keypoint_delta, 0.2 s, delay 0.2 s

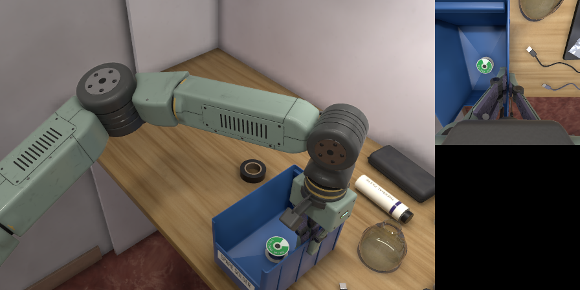R 161 616 425, 0 100 0, 64 0 -77, 2. Camera 1478, 0 67 74, 100 0 0

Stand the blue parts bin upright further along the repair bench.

R500468500503500497497500504
